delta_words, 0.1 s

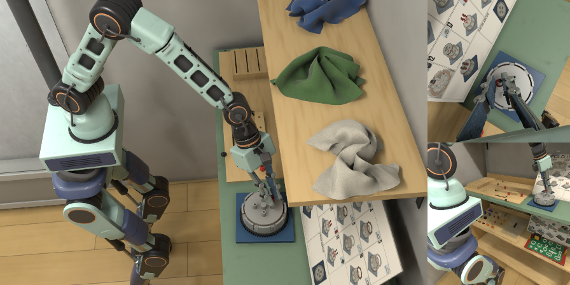R 49 1138 734, 28 91 -31, -73 0 -68, 15. Base. Camera 2109, -7 77 63, 100 9 0

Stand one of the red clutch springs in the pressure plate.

R right 1 down 1 near 2 tipaway 0 close 7 B500500500
